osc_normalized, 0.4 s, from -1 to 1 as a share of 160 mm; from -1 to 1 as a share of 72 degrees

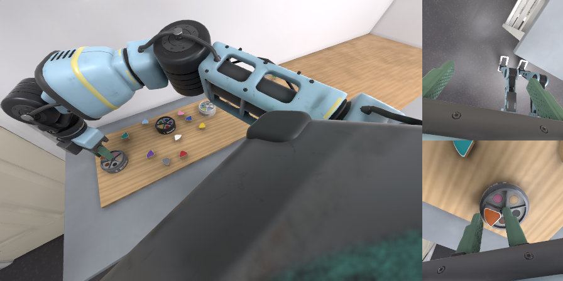R 584 26 858, 0 0 -100, -90 -44 0, 31. L 360 318 998, -1 0 -100, 0 -100 0, 110. Base. Head -46 54. Camera 181 -52 1250, 41 -42 -81, -72 -70 0

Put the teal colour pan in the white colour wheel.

[-0.001, 0.000, 0.035, 0.000, 0.000, 0.000, 0.31, 0.000, 0.000, 0.000, 0.000, 0.000, 0.000, -1.00, 0.000, 0.000, 0.000, 0.000, 0.000]
